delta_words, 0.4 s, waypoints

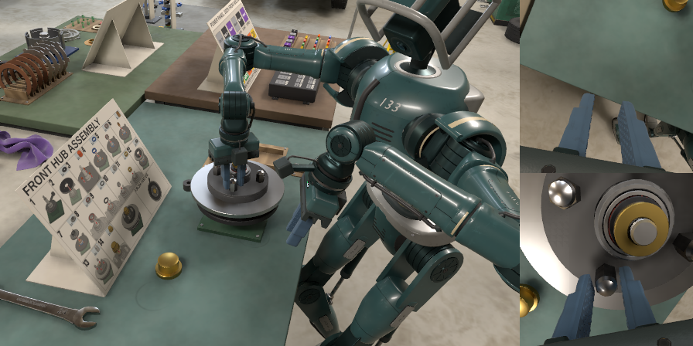R -24 687 941, 1 100 0, 91 -1 41, 26. L 96 572 638, -33 94 1, 5 1 100, 25. Base. Camera 845, 3 57 82, 100 -6 0

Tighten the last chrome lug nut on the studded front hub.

R up 17 away 1 ccw 52 L right 0 B500500500
